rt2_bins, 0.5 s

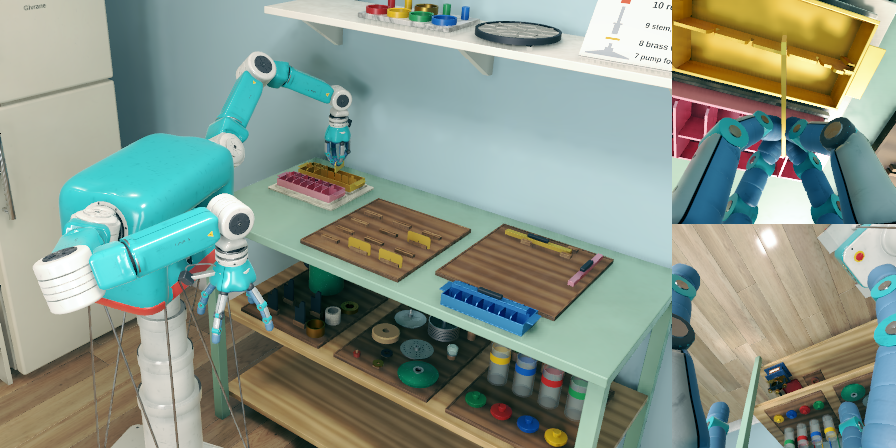R 391 -315 206, 0 0 -100, 0 100 0, 126, tips 0 -73 123, 72 0 123, 0 72 123, -72 0 123. L 198 748 108, 0 -1 -100, 73 69 0, 0, tips 0 7 122, 7 0 122, 0 -7 123, -7 0 122. Base. Camera 989 -1382 1006, -31 84 -44, 93 36 2

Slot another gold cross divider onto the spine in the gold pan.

0 128 128 128 128 128 128 0 128 128 128 128 128 128 128 128 128 128 128 128 84 155 116 129 129 79 255 128 128 128 128 128 128 128 128 128 128 128 128 128 128 128
